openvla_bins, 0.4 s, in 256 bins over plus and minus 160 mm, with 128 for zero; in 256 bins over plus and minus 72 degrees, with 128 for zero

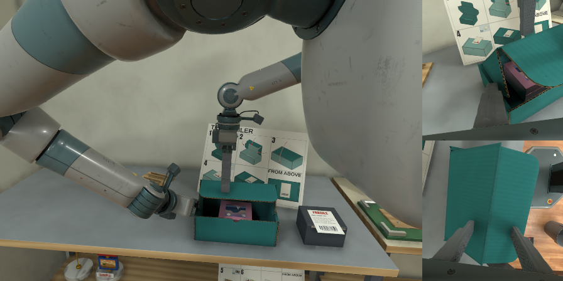R 44 125 782, -3 97 24, -8 23 -97, 75. L -53 201 829, 38 26 89, 89 17 -43, 0. Base. Camera 561, 3 -95 -32

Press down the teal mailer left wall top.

130 137 137 146 129 126 144 128 128 128 128 128 128 0 128 128 128
